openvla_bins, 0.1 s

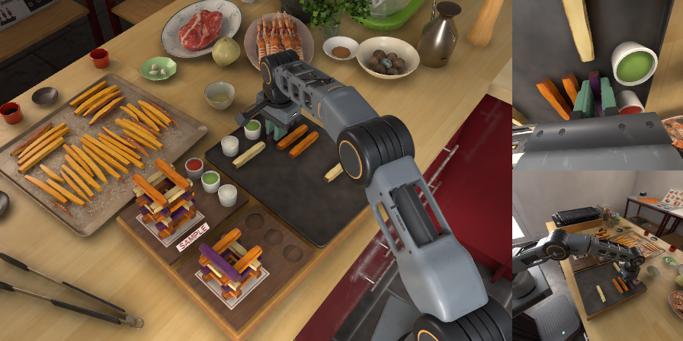R 50 -98 1189, -1 63 78, -72 -55 43, 14. Camera 930, -1 -63 -78

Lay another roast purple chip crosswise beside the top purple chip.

128 124 122 128 129 129 34
